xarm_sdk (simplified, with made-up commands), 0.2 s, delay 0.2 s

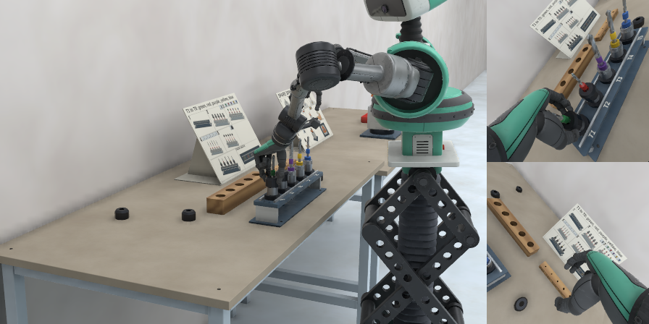R 357 -420 1062, 0 1 -100, 100 9 0, 58, tips 15 10 124, 24 83 125, 6 83 125, -10 40 66, -22 40 59. L 399 71 928, 0 1 -100, -74 67 1, 35, tips 16 -20 124, 24 -70 125, 6 -70 125, -9 -40 59, -21 -40 53. Base. Camera 86 2038 1473, 19 -95 -24, -98 -20 0
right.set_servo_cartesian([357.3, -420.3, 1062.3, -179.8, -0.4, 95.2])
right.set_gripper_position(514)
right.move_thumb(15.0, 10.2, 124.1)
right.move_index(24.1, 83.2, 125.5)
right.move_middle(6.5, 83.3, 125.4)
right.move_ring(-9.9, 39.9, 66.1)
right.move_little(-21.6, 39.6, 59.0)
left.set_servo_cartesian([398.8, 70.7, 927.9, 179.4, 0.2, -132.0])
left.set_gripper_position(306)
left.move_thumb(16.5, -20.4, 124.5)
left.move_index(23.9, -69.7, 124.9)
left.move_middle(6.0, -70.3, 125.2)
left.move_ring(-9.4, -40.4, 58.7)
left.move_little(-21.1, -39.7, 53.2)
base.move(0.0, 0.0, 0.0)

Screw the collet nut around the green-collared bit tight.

right.set_servo_cartesian([356.5, -420.7, 1061.1, -179.8, -0.4, 95.2])
right.set_gripper_position(517)
right.move_thumb(15.2, 10.2, 124.2)
right.move_index(24.1, 82.8, 125.3)
right.move_middle(6.4, 83.4, 125.2)
right.move_ring(-9.9, 39.8, 66.2)
right.move_little(-21.4, 39.6, 58.7)
left.set_servo_cartesian([398.5, 70.4, 929.7, 180.0, -0.3, -148.8])
left.set_gripper_position(178)
left.move_thumb(15.6, -43.4, 119.4)
left.move_index(22.8, -57.6, 122.9)
left.move_middle(6.0, -57.4, 121.3)
left.move_ring(-10.4, -41.9, 55.8)
left.move_little(-20.9, -40.3, 52.2)
base.move(-0.1, 0.1, 0.0)
